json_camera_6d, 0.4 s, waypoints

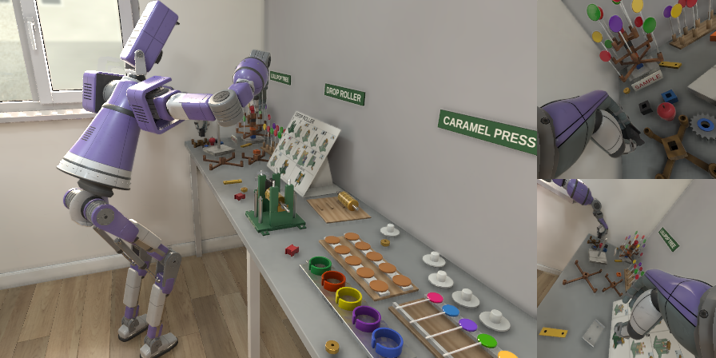R -47 -291 1559, -1 94 35, 0 -35 94, 38, tips 15 20 124, 21 73 125, 4 73 126, -13 74 122. L -394 -291 2255, -1 94 35, -84 18 -52, 20, tips 14 -27 124, 21 -62 126, 4 -63 125, -13 -55 122. Base. Camera 592, 1 -94 -35
{"right": {"position": [-0.047, -0.291, 1.559], "rotation": [-1.000, -0.008, 0.001, 0.003, -0.351, 0.936], "gripper": 0.038, "thumb": [0.015, 0.020, 0.124], "index": [0.021, 0.073, 0.125], "middle": [0.004, 0.073, 0.126], "ring": [-0.013, 0.074, 0.122]}, "left": {"position": [-0.394, -0.291, 2.255], "rotation": [0.548, 0.295, -0.783, -0.836, 0.184, -0.516], "gripper": 0.020, "thumb": [0.014, -0.027, 0.124], "index": [0.021, -0.062, 0.126], "middle": [0.004, -0.063, 0.125], "ring": [-0.013, -0.055, 0.122]}, "base": [0.000, 0.000, 0.000]}

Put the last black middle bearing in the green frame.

{"right": {"position": [-0.047, -0.291, 1.559], "rotation": [-1.000, -0.008, 0.001, 0.004, -0.351, 0.936], "gripper": 0.038, "thumb": [0.015, 0.020, 0.124], "index": [0.021, 0.073, 0.125], "middle": [0.004, 0.073, 0.125], "ring": [-0.013, 0.073, 0.122]}, "left": {"position": [-0.373, -0.309, 2.113], "rotation": [0.204, 0.344, -0.916, -0.979, 0.063, -0.195], "gripper": 0.006, "thumb": [0.017, -0.047, 0.118], "index": [0.020, -0.048, 0.121], "middle": [0.004, -0.058, 0.123], "ring": [-0.013, -0.055, 0.122]}, "base": [0.000, 0.000, 0.000]}
